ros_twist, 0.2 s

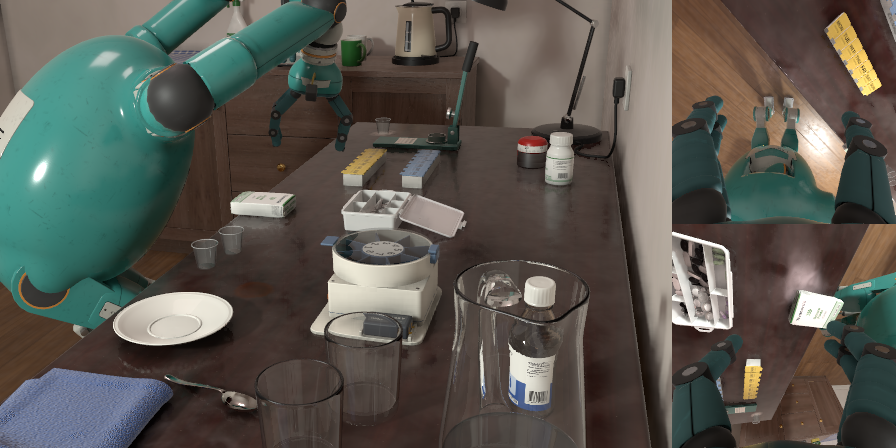R 264 -412 143, -3 26 -97, -87 47 15, 93, tips 0 -56 146, 12 54 147, -12 54 147. L 438 -33 227, 0 0 -100, 0 -100 0, 126, tips 0 75 145, 12 -74 147, -12 -74 147. Camera -310 -1605 453, 44 84 -33, 88 -47 -3

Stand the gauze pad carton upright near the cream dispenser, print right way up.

right_twist: {linear: {x: -0.032, y: 0.034, z: -0.043}, angular: {x: 0.17, y: -0.06, z: 0.72}}
right_gripper: {position: 0.093}
right_thumb: {thumb_x: 0.000, thumb_y: 0.000, thumb_z: 0.000}
right_index: {index_x: 0.000, index_y: 0.000, index_z: 0.000}
right_middle: {middle_x: 0.000, middle_y: 0.000, middle_z: 0.000}
left_twist: {linear: {x: 0.000, y: 0.000, z: 0.000}, angular: {x: 0.00, y: 0.00, z: 0.00}}
left_gripper: {position: 0.126}
left_thumb: {thumb_x: 0.000, thumb_y: 0.000, thumb_z: 0.000}
left_index: {index_x: 0.000, index_y: 0.000, index_z: 0.000}
left_middle: {middle_x: 0.000, middle_y: 0.000, middle_z: 0.000}
